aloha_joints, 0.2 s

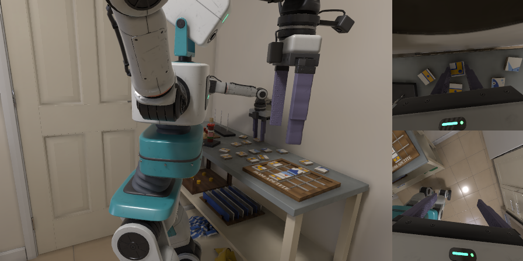R joints -1 126 30 117 -45 95 -141, 312 -310 318, 0 0 -100, 0 -100 0, 128. L joints 68 79 -73 71 85 -79 29, 435 617 32, 7 5 -100, 60 -80 0, 44. Torso joints 364. Base. Camera 177 -799 433, -8 96 -26, 100 9 4
[1.181, 1.375, -1.278, 1.239, 1.489, -1.387, 0.510, 0.34, -0.018, 2.199, 0.520, 2.036, -0.794, 1.652, -2.465, 1.00, 0.364, 0.000, 0.000, 0.000]

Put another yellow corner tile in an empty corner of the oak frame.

[1.211, 1.388, -1.253, 1.333, 1.471, -1.450, 0.589, 0.30, -0.019, 2.199, 0.520, 2.036, -0.794, 1.652, -2.465, 1.00, 0.364, 0.000, 0.000, 0.000]
